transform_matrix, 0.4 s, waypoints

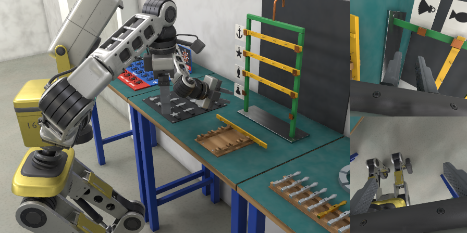R 334 -270 1120, 0 0 -100, 0 -100 0, 110. L 559 188 897, 79 43 -44, 38 21 90, 24. Base. Camera 346 -1161 1530, 1 89 -46, 100 -4 -5
right matrix: 1.000 -0.001 0.000 0.334 -0.001 -1.000 0.002 -0.270 0.000 -0.002 -1.000 1.120; gripper: 0.110
left matrix: -0.476 0.382 0.792 0.559 0.880 0.212 0.426 0.188 -0.005 0.899 -0.437 0.897; gripper: 0.024
base: 0.000 0.000 0.000

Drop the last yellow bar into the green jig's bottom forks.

right matrix: 1.000 -0.001 0.000 0.334 -0.001 -1.000 0.001 -0.270 0.000 -0.001 -1.000 1.120
left matrix: -0.477 0.384 0.790 0.512 0.879 0.213 0.427 0.162 -0.004 0.898 -0.439 0.822
